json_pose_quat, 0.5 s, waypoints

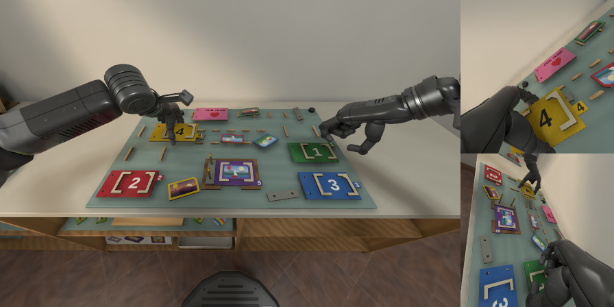R 455 -266 146, -1 0 -100, 64 77 0, 18, tips 17 24 106, 17 70 108, 6 44 74, -10 40 66, -21 39 59. L 592 183 78, 1 0 -100, -100 0 -1, 87, tips 15 5 125, 24 -98 127, 7 -96 125, -10 -42 56, -22 -42 51. Base. Head 0 36. Camera 190 0 420, 66 0 -75, 0 -100 0
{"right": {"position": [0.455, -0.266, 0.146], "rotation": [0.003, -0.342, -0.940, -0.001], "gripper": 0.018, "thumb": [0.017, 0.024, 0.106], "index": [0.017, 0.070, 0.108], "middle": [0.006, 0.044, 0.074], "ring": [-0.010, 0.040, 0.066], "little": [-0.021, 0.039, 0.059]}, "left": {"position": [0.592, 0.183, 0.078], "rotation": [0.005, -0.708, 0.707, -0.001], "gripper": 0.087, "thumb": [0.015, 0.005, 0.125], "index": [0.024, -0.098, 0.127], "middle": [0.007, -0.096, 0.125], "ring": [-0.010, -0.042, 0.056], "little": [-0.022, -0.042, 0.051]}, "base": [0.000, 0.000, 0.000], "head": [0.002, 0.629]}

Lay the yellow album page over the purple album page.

{"right": {"position": [0.455, -0.267, 0.146], "gripper": 0.019, "ring": [-0.010, 0.040, 0.065]}, "left": {"position": [0.482, 0.012, 0.101], "rotation": [0.002, -0.704, 0.710, 0.002], "gripper": 0.072, "thumb": [0.015, -0.009, 0.127], "index": [0.024, -0.096, 0.127], "middle": [0.006, -0.085, 0.125], "ring": [-0.011, -0.042, 0.056], "little": [-0.021, -0.041, 0.051]}}
